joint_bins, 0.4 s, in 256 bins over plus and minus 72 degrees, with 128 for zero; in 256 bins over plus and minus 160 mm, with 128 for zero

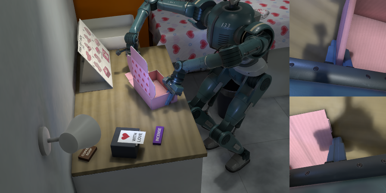R joints 105 54 -124 94 -81 67 40, 477 -316 13, 0 2 -100, -7 -100 -2, 0. L joints 105 22 -125 107 -115 54 92, 498 71 20, 45 -5 -89, -8 -100 2, 9. Torso joints 275. Base. Camera 1228 1228 1102, -37 -71 -60, -86 51 -7

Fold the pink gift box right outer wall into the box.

117 145 144 120 165 121 92 2 128 128 128 128 128 128 128 0 128 128 128 128
